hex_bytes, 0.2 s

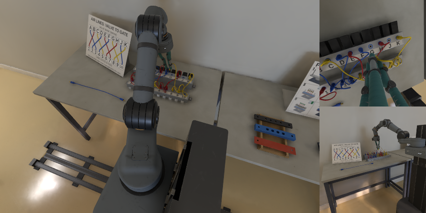R 55 647 759, 22 98 3, 96 -22 15, 17. Base. Camera 796, 0 82 57, 100 0 0

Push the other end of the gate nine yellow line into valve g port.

86A84F8CB6AF7E47ADFFF800800800
